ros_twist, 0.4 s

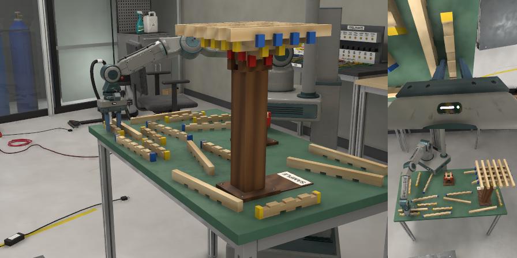R 688 344 799, 0 1 -100, 73 68 1, 33. Base. Camera -80 2083 1293, 23 -94 -26, -97 -24 -1

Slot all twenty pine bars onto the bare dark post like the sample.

twist: {linear: {x: -0.001, y: 0.000, z: 0.017}, angular: {x: 0.00, y: 0.00, z: 0.00}}
gripper: {position: 0.000}
cmd_vel: {linear: {x: 0.000, y: 0.000}, angular: {z: 0.000}}
